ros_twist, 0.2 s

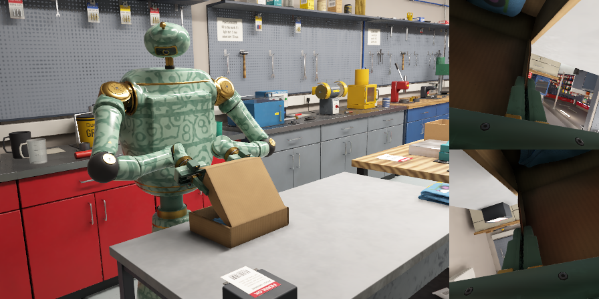R 400 -112 156, 91 -5 -42, 8 99 7, 2. L 399 123 157, 91 6 -40, -10 99 -7, 2. Base. Camera 1384 -855 525, -75 63 -19, 65 76 -4

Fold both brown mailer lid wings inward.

right_twist: {linear: {x: -0.026, y: 0.002, z: -0.038}, angular: {x: -0.02, y: -0.31, z: 0.00}}
right_gripper: {position: 0.000}
left_twist: {linear: {x: -0.026, y: 0.000, z: -0.037}, angular: {x: 0.02, y: -0.31, z: 0.00}}
left_gripper: {position: 0.000}
cmd_vel: {linear: {x: 0.000, y: 0.000}, angular: {z: 0.00}}
